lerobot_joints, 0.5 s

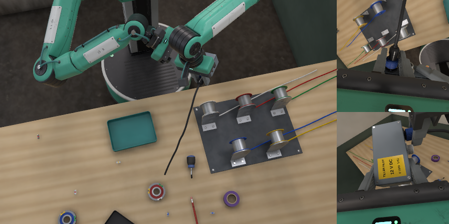R joints 70 28 -56 125 47 -64 -139, 549 51 420, 58 73 -36, 77 -63 -5, 60. L joints 122 14 -105 80 -75 100 21, 636 64 439, 17 28 -94, -61 -72 -32, 24. Torso joints 665. Base. Camera 1112 -187 1519, -34 10 -93, 25 97 2
{"right_j1.pos": 70.2, "right_j2.pos": 27.8, "right_j3.pos": -55.9, "right_j4.pos": 125.2, "right_j5.pos": 46.9, "right_j6.pos": -63.8, "right_j7.pos": -138.5, "right_grip.pos": 54, "left_j1.pos": 121.8, "left_j2.pos": 13.7, "left_j3.pos": -104.6, "left_j4.pos": 79.8, "left_j5.pos": -75.3, "left_j6.pos": 99.7, "left_j7.pos": 21.0, "left_grip.pos": 22, "t1.pos": 665.3, "forward.pos": 0.0, "left.pos": 0.0, "turn_left.pos": 0.0}

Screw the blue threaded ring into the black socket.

{"right_j1.pos": 70.1, "right_j2.pos": 27.9, "right_j3.pos": -55.9, "right_j4.pos": 125.2, "right_j5.pos": 46.7, "right_j6.pos": -63.5, "right_j7.pos": -138.7, "right_grip.pos": 45, "left_j1.pos": 110.7, "left_j2.pos": 20.3, "left_j3.pos": -92.9, "left_j4.pos": 67.8, "left_j5.pos": -53.6, "left_j6.pos": 100.6, "left_j7.pos": 13.4, "left_grip.pos": 14, "t1.pos": 665.4, "forward.pos": 0.0, "left.pos": 0.0, "turn_left.pos": 0.0}
